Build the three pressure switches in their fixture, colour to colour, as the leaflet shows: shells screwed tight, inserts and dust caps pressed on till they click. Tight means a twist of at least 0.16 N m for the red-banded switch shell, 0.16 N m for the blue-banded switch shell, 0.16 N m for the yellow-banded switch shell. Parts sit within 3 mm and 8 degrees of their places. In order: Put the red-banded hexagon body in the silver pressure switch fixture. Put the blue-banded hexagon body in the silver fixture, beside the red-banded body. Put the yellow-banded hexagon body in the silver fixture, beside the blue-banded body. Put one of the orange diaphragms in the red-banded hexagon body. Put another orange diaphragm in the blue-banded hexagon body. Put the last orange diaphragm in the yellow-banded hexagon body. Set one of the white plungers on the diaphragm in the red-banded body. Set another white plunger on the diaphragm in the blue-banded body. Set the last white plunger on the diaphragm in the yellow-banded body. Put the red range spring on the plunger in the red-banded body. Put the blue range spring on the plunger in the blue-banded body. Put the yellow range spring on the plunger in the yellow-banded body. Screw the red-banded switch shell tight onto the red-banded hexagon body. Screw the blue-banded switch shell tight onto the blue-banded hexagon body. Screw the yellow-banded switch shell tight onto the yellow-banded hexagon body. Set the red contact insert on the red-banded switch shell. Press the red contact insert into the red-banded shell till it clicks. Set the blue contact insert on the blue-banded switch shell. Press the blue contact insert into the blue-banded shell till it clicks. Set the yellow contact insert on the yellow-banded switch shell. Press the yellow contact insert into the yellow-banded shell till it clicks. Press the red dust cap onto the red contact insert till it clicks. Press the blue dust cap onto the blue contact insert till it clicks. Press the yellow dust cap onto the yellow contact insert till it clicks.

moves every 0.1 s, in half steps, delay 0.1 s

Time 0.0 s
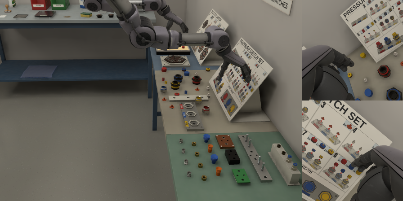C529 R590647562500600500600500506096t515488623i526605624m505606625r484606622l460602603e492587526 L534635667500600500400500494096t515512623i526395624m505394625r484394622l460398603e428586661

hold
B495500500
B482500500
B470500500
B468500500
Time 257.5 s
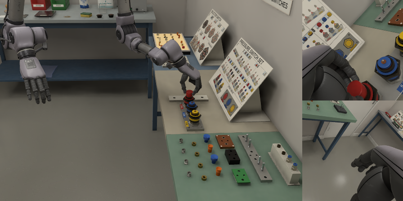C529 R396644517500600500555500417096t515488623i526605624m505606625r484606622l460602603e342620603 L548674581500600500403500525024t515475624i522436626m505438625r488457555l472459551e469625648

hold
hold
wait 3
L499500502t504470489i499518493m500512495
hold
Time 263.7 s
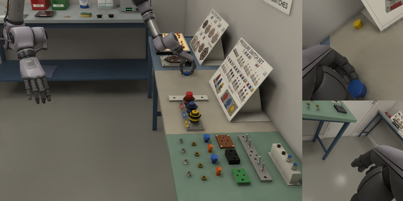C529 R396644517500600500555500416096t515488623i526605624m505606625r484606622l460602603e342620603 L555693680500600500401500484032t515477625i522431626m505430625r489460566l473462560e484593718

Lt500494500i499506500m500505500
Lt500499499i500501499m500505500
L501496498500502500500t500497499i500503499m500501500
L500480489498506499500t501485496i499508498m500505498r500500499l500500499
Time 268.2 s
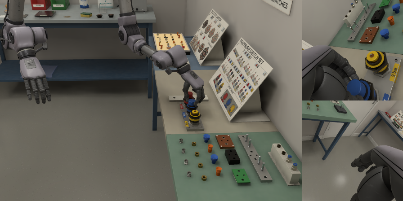C529 R396644517500600500555500417096t515488623i526605624m505606625r484606622l460602603e342620603 L548676562500600500416500554024t514474625i522434626m505435625r488457556l472460551e474623636

L497516501t504471490i499516495m500510496
L497516503t505468488i499517494m500511496
L497516503t505467488i499517494m500512496
L497516503
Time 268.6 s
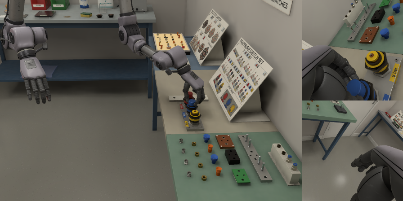C529 R396644517500600500555500417096t515488623i526605624m505606625r484606622l460602603e342620603 L549677562500600500416500554024t514474625i522435625m505436624r488457556l472460551e474622635

Lm500511496
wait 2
L497512503500498500500t503482495i499509497m500506498
L494508504t500499500i500501500m500501500
L494508504502500501500t500501500i500499500m500499500
L497508503502504501500
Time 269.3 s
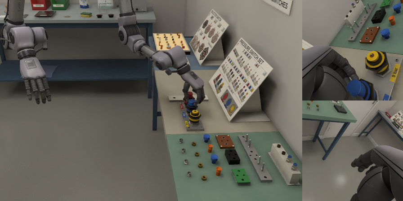C529 R396644517500600500555500417096t515488623i526605624m505606625r484606622l460602603e342620603 L548677562500600499416501554026t514476625i522434625m505435624r488457556l472460551e474623636

Lt500501500i500499500m500499500
L499498502500498500500m500499500
L499478504t500505500i500495500m500495500r500500501
L498458512500496500500t501506499i501491499m500491500r500502505l500501504
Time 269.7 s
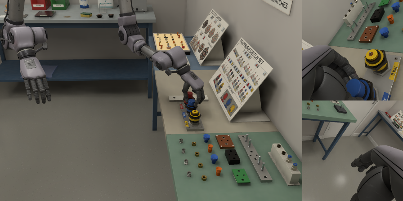C529 R396644517500600500555500417096t515488623i526605624m505606625r484606622l460602603e342620603 L548677562500600500416500554029t514477625i522433626m505434624r488457556l472460551e474623636

L500458542500490500500t501508500i501488500m500488501r500503506
L501468577500486500500t501506500i501490500r500503507l500501504
L501482600500484500500i500495500r500501506l500501504
L503490605500484500500i500499500m500498500l500501504
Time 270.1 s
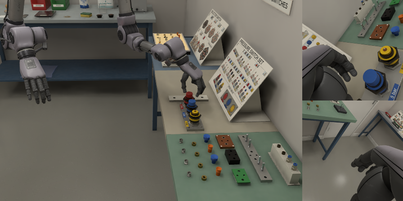C529 R396644517500600500555500417096t515488623i526605624m505606625r484606622l460602603e341620603 L548670571500600500413500549048t515484625i523421625m505422625r489460562l473461555e472624644

L507496606502484501500i500501500
L510498605502484501500
L513500608500484500500
L514502605499484502500
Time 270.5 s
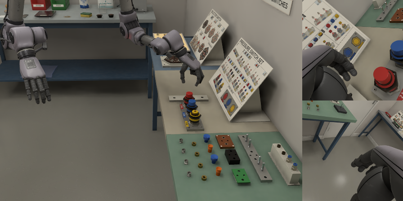C529 R396644517500600500555500417096t515488623i526605624m505606625r484606622l460602603e341620603 L549668597500600500407500536051t515486625i523420625m505420625r489460565l473462559e473624665

L517504603502484501500
L521504603502482501500
L525506604500482500500
L529506604500484500500
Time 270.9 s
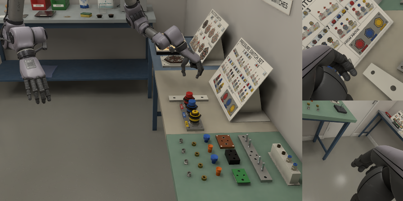C529 R396644517500600500555500417096t515488623i526605624m505606625r484606622l460602603e341620603 L553669620500600500403500524051t515486625i523420625m505420625r489460566l473462559e479616689

L532508601500484500500
L537508600500484500500
L545510596500484500500
L551512596500484500500
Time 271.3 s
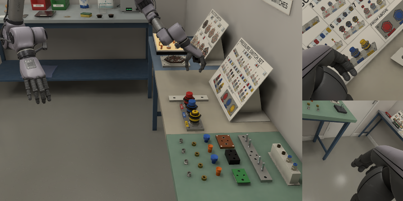C529 R396644517500600500555500417096t515488623i526605624m505606625r484606622l460602603e341620603 L560670642500600500401500512051t515486625i523420625m505420625r489460566l473462559e491599709

L558512588500484500500
L564514584500482500500
L573516575502484501500
L579518564502486501500
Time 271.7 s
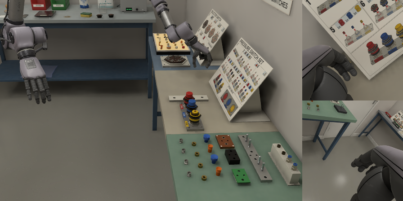C529 R396644517500600500555500417096t515488623i526605624m505606625r484606622l460602603e341620603 L573673661499600500400499500051t515486625i523420625m505420625r489460566l473462559e503584716

L591520549501490498500
L596522536
L594526516
L594530499
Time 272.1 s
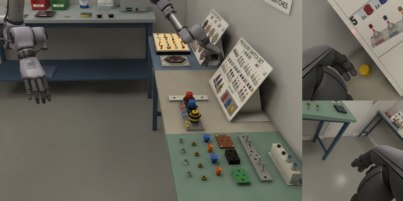C529 R396644517500600500555500417096t515488623i526605624m505606625r484606622l460602603e342620603 L593678671499600500400499494051t515486625i523420625m505420625r489460566l473462559e508587710

L572532481
L548530472
L523520478
L506508489
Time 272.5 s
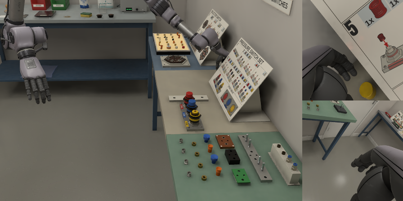C529 R396644517500600500555500416096t515488623i526605624m505606625r484606622l460602603e342620603 L607684668499600499400499494051t515486625i523420625m505420625r489460566l473462559e512599691

hold
hold
hold
hold
hold
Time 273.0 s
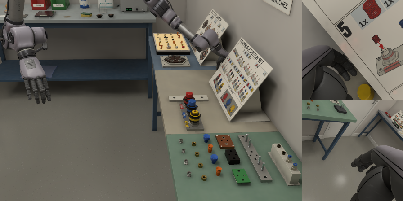C529 R396644517500600500555500417096t515488623i526605624m505606625r484606622l460602603e342620603 L607684667500600500400500494051t515486625i523420625m505420625r489460566l473462559e512601688

L501502498
hold
hold
hold
L501512498t500496500i500503500m500503500
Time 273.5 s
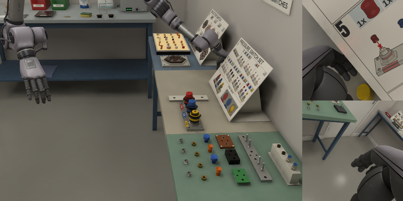C529 R396644517500600500555500417096t515488623i526605624m505606625r484606622l460602603e342620603 L607685667500600500400500494051t515486625i523420625m505420625r489460566l473462559e512601688

L503526497t500495500i500505500m500505500
L501532496t500495500m500505500
L501528498t500495500i500505500m500505500
L500524500t500495500i500505500m500505500
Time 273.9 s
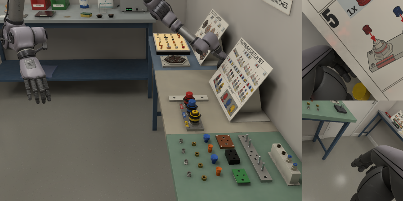C529 R396644517500600500555500417096t515488623i526605624m505606625r484606622l460602603e342620603 L608689666500600500400500494043t515482625i523425625m505425625r489460566l473462559e512603683

L500520500t500495500i500505500m500505500
Lt500495500i500505500m500505500
Lt500495500i500505500m500505500
Lt500495500i500505500m500505500
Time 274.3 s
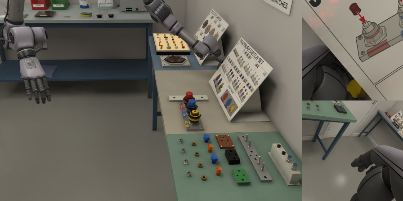C529 R396644517500600500555500417096t515488623i526605624m505606625r484606622l460602603e342620603 L608693667500600500400500494031t515477625i523430625m505431625r489460566l473462559e513605677

Lt500499500i500502500m500505500
Lt501492498i500503499m500503499
Lt502480494i499509498m500507497r500499498l500500498
L499496502t503468488i499514495m500512494r500500497
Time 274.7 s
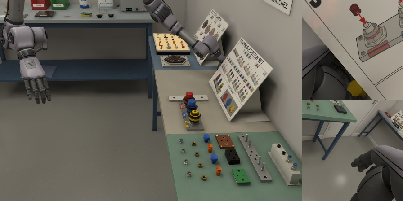C529 R396644517500600500555500417096t515488623i526605624m505606625r484606622l460602603e342620603 L608693667500600500400500494026t515475625i522433625m505434626r489460565l473462559e513605678

L490478509t503469488i499516495m500514494l500500498
L478462515t503473490r500500497l500500498
L451456519t503477493i499513496m500511496r500500497l500500498
L426454512t503474491i499515496m500513495l500500498
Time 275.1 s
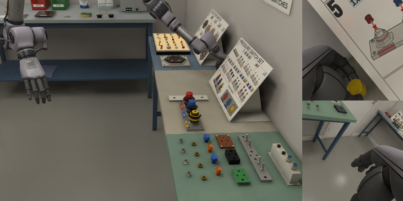C529 R396644517500600500555500417096t515488623i526605624m505606625r484606622l460602603e341620603 L604687669500600501400500494024t515472624i522433625m505434625r489460562l473462556e511603687

L406458503t503471489i499516495m500514494r500499497l500500498
L402464489t504470489i499517495m500515494l500499498
L400468471497504501500r500499497l500499498
L406472459499510502500l500499498
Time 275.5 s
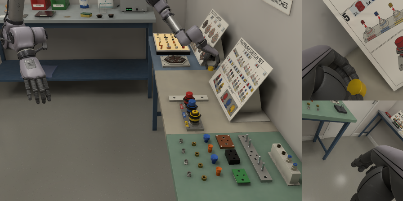C529 R396644517500600500555500417096t515488623i526605624m505606625r484606622l460602603e341620603 L585679668501600501400501494024t515472624i522433625m505434625r488459558l473461554e505590709

L411476445499514502500r500499498l500499498
L420478433499518502500
L427480423499522502500
L434482415499522502500
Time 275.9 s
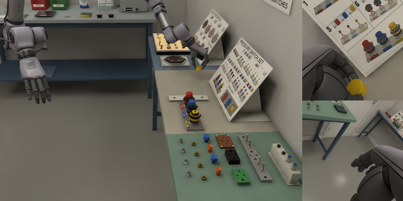C529 R396644517500600500555500417096t515488623i526605624m505606625r484606622l460602603e342620603 L568674658501600500400501503023t515472624i522433625m505435625r488458556l472460552e500586716

L445486410499520502500
L451486404499522502500t503473490i499515495m500513494r500499499l500499499
L460486403499522502500t502479493i499512496m500510496
L465488401500520500500
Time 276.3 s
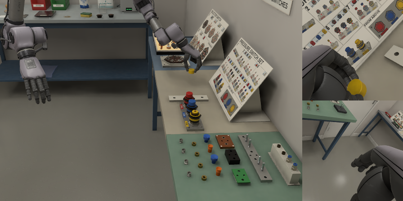C529 R396644517500600500555500416096t515488623i526605624m505606625r484606622l460602603e342620603 L556670638500600500402500520024t515472624i522433625m505435625r488458556l472460551e489599710

L471490396500520500500
L475492396499522502500t503478493i499512497
L482492396497522501500
L485492393498522499500
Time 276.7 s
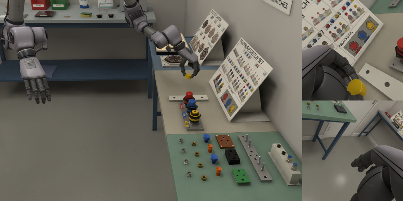C529 R396644517500600500555500416096t515488623i526605624m505606625r484606622l460602603e342620603 L549668613500600500407500537024t515473624i522433625m505435625r488457555l472459550e478615691

L487494394500520500500
L491494393500520500500
L495496394500522500500
L497498393500522500500
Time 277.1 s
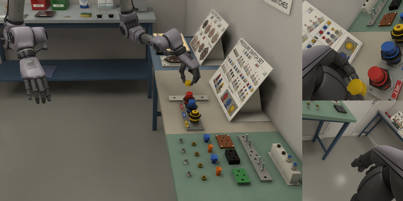C529 R396644517500600500555500416096t515488623i526605624m505606625r484606622l460602603e342620603 L546667590500600500414500551024t515473624i522433625m505435625r488457555l472459550e473624668

L500498392500520500500t502477493i499513496m500511496
L503498395498520499500
L506502394498520499500t502474491i499515495m500512495
L509504397500520500500t503471489i499516495m500513494
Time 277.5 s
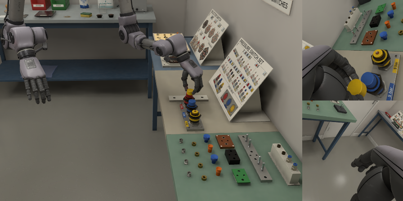C529 R396644517500600500555500416096t515488623i526605624m505606625r484606622l460602603e342620603 L547667567500600500423500564024t515473624i522433625m505435625r488457555l472459550e473624645

L509508401500520500500t503469488i499517495m500514494
L510512412498520499500
L507522432498518499500
L506526460498512499500
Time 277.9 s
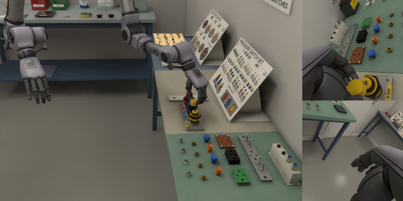C529 R396644517500600500555500416096t515488623i526605624m505606625r484606622l460602603e342620603 L549668549500600500432499573023t514472624i522433625m505435625r488457555l472459550e479619627

L502518484498506499500
L501506498
Lt504473490i499515495m500512495
L502502501500500500500t503479493i499512496m500510496
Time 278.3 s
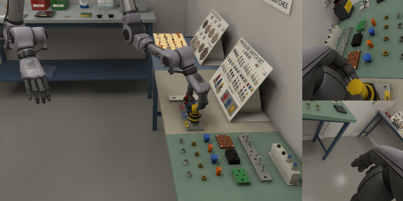C529 R396644517500600500555500417096t515488623i526605624m505606625r484606622l460602603e342620603 L549672543500600500437500577023t514472624i522433625m505435625r488457555l472459550e481617622

L500500500
L500500500
L499504502
L501506503
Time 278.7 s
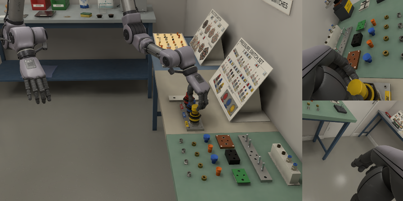C529 R396644517500600500555500417096t515488623i526605624m505606625r484606622l460602603e342620603 L549672543500600500437500577024t515473624i522433625m505435625r488457555l472459550e481617622

L501512503
L500516500
L500514500
L500508500
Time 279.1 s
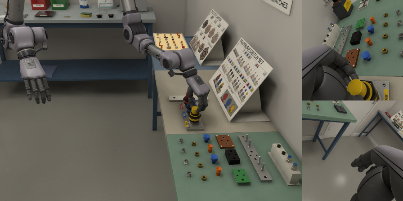C529 R396644517500600500555500417096t515488623i526605624m505606625r484606622l460602603e342620603 L550675543500600500437500577024t515473624i522433625m505435625r488457555l472459550e481617622

L500506500
hold
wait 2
L500502500
L500508500
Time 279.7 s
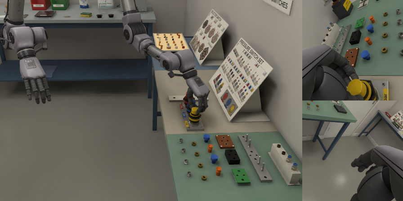C529 R396644517500600500555500417096t515488623i526605624m505606625r484606622l460602603e342620603 L550676543500600500437500577024t515473624i522433625m505435625r488457555l472459550e481617622

L500514500
L499516502t504476493i499513497
L499516504t504473491i499513496m500511496
L497516503t504469490i499515496m500512496
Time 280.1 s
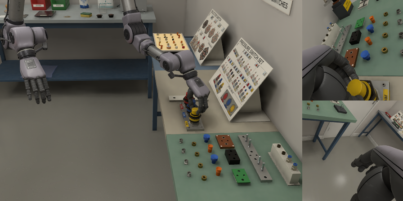C529 R396644517500600500555500417096t515488623i526605624m505606625r484606622l460602603e342620603 L550676543500600499437501577024t515474624i522434625m505436624r488457555l472459550e482617622

L497518503t504468488i499515495
hold
hold
Lt504467488i499514496m500512495
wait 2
L496512505502498501500t502483496i499507498m500506498
L496508505t501500500i500501500m500500501
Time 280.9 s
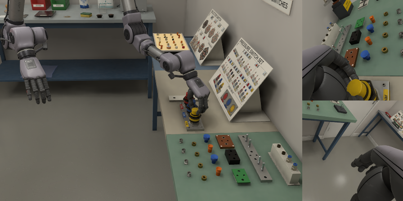C529 R396644517500600500555500417096t515488623i526605624m505606625r484606622l460602603e342620603 L550677543500600499437501577023t514474624i522435625m505437624r488457555l472459550e482617622

L496508505502502501500t500501500i500499500m500499500
L497508503502504501500
Lt500500499i500499500m500499500
L497498501500498500500t500501500i500499500m500499500
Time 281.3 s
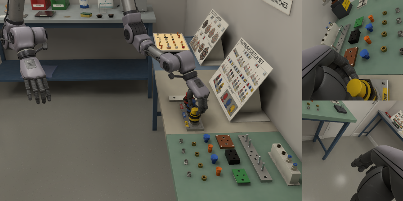C529 R396644517500600500555500417096t515488623i526605624m505606625r484606622l460602603e342620603 L550677543500600500437500578027t514476624i522433625m505435624r488457555l472459550e482617622

L497476503t500505500i500495500m500495500r500500501
L496452505t501508500i501490500m500490500r500502505l500501504
L487430512t501509500i501489500m500488500r500501505l501503505
L473416522t501508500i501489500m500488501r500501505l500501505
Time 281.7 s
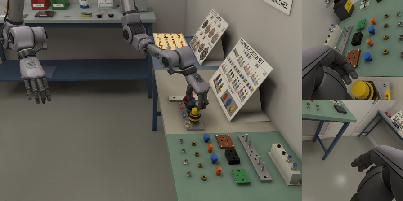C529 R396644517500600500555500417096t515488623i526605624m505606625r484606622l460602603e342620603 L549672544500600500436500577036t514480624i523428625m505430624r488457557l472460551e480618623

L457422538i501495500r500501505l500501504
L451440544r500501505l500501504
L454468541r500501504
L463490532
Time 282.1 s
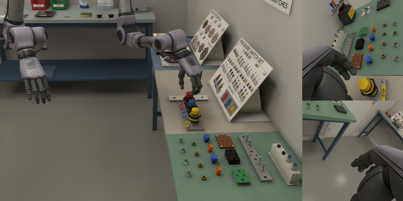C529 R396644517500600500555500417096t515488623i526605624m505606625r484606622l460602603e342620603 L541656551501600500436501577054t515488624i524419625m505418625r489459564l473462557e472621629

L481500519l500500501
hold
hold
hold
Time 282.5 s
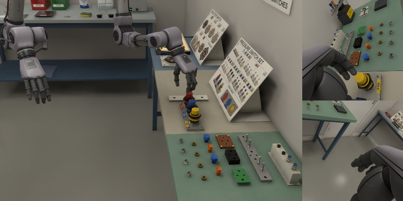C529 R396644517500600500555500417096t515488623i526605624m505606625r484606622l460602603e342620603 L536655555501600500437500577055t515488624i524419625m505418625r489460566l473462559e467622632

hold
hold
hold
hold
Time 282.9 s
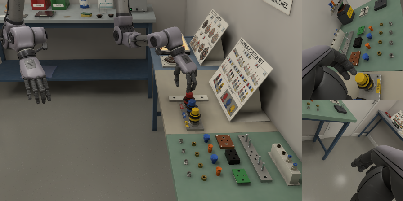C529 R396644517500600500555500417096t515488623i526605624m505606625r484606622l460602603e342620603 L536655555500600500437500577055t515488624i524419625m505418625r489460566l473462560e468622632

hold
hold
hold
hold
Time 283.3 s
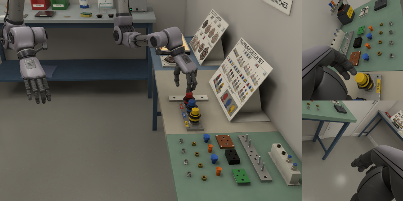C529 R396644517500600500555500417096t515488623i526605624m505606625r484606622l460602603e342620603 L536655555500600500437500577055t515488624i524419625m505418625r489460566l473462560e468622632

done
